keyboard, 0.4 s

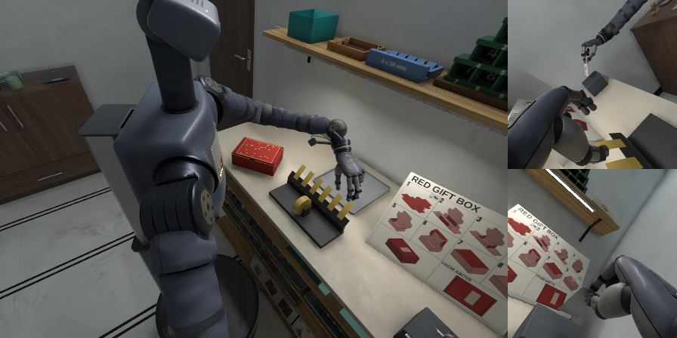R 446 638 147, 70 58 43, 49 -82 30, 0, tips 15 44 122, 17 53 125, 6 45 63, -10 43 56, -22 41 51. L 330 619 576, 8 95 -30, -25 31 92, 60, tips 15 -10 124, 24 -84 125, 6 -85 125, -10 -40 66, -21 -40 59. Base. Camera 807, 2 67 74, 100 -2 0

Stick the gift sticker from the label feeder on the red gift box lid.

R> d1 r8 L> x1
